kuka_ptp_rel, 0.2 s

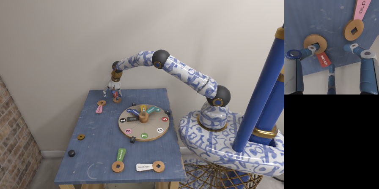R joints 1 57 -16 63 20 43 -12, 729 -114 36, 31 -5 -95, 94 -15 32, 72, tips 0 -44 147, 38 22 146, -38 22 146. Torso joints 524. Base. Camera 174 814 784, 27 -77 -58, -95 -32 -2

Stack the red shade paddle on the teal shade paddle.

PTP_REL {A1 0.64, A2 -0.39, A3 0.98, A4 -1.73, A5 -2.35, A6 3.29, A7 -5.37}
GRIP(71.9)
